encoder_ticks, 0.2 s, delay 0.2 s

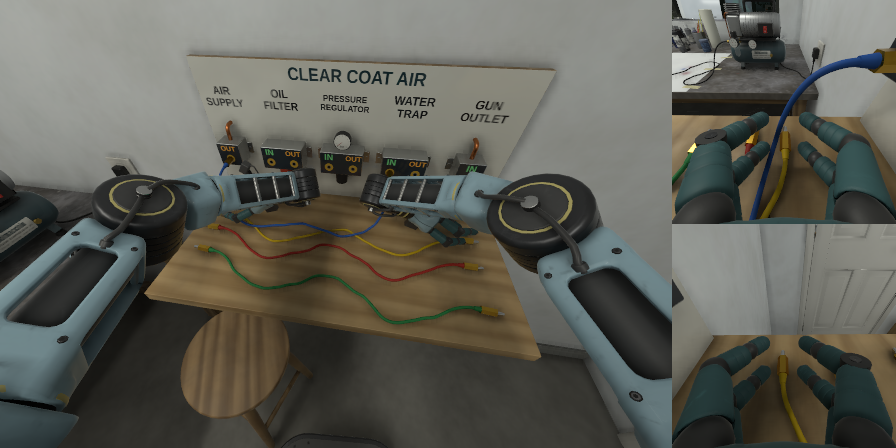R joints 97 0 -135 53 -100 114 48, 550 -261 49, -8 -93 -35, -100 9 0, 29, tips 19 -22 131, 19 23 131, -19 23 131, -19 -23 131. L joints 91 12 -118 56 -128 111 36, 599 315 50, 9 93 -36, 100 -9 0, 30, tips 19 23 131, 19 -23 131, -19 -24 131, -19 24 131. Torso joints 638. Base. Head 4 45. Camera 133 6 461, 71 5 -71, 7 -100 0
3154,2049,514,2656,915,3349,2594,29,19,-22,131,19,23,131,-19,23,131,-19,-23,131,3084,2188,702,2683,595,3307,2453,30,19,23,131,19,-23,131,-19,-24,131,-19,24,131,638,0,0,2048,2093,2559

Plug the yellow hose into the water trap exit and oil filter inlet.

3119,2036,505,2617,905,3330,2590,15,19,-14,131,19,15,131,-19,15,131,-19,-15,131,3048,2159,693,2621,589,3284,2452,19,19,17,131,19,-17,131,-19,-18,131,-19,18,131,638,0,0,2048,2093,2559
